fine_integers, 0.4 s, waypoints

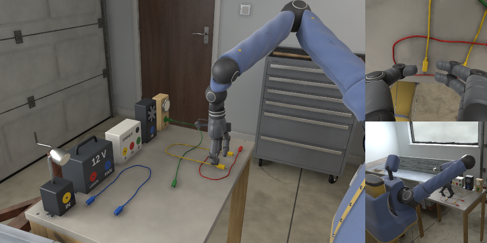R 594 -206 39, -10 -2 -99, 11 -99 1, 37, tips 0 -30 159, 15 29 160, -15 29 160. Base. Camera 254 779 667, 41 -81 -42, -89 -46 2
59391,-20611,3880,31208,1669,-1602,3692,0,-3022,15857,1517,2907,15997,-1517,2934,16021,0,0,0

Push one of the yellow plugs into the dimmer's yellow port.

59205,-20540,459,31208,1655,-1608,2273,0,-2427,15854,1517,2030,15994,-1517,2057,16018,-14,30,-2
